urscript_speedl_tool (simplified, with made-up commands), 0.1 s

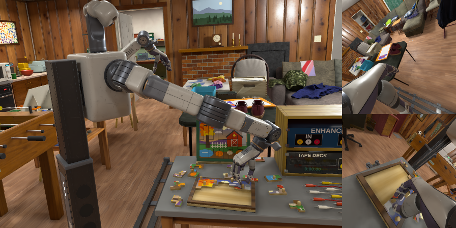R 261 557 1036, -3 100 -1, -99 -3 -13, 18, tips 15 30 125, 24 62 126, 6 63 126, -10 40 63, -21 39 56. L -64 164 1740, 0 100 0, -82 0 -57, 96, tips 15 12 123, 21 -106 124, 4 -106 125, -13 -107 122, -28 -104 102. Base. Camera 611, -1 25 97, 100 6 0

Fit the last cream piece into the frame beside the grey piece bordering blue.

right: speedl(in_tool([-0.048, -0.042, -0.012, 0.05, -0.03, 0.65]), a=5)
right: rq_move(205)
right: set_thumb([0.000, 0.000, 0.000])
right: set_index([0.000, 0.000, 0.000])
right: set_middle([0.000, 0.000, 0.000])
right: set_ring([0.003, -0.004, 0.015])
right: set_little([0.000, 0.000, 0.000])
left: speedl(in_tool([0.000, 0.000, 0.000, 0.00, 0.00, 0.00]), a=5)
left: rq_move(0)
left: set_thumb([0.000, 0.000, 0.000])
left: set_index([0.000, 0.000, 0.000])
left: set_middle([0.000, 0.000, 0.000])
left: set_ring([0.000, 0.000, 0.000])
left: set_little([0.000, 0.000, 0.000])
set_base([0.000, 0.000, 0.00])
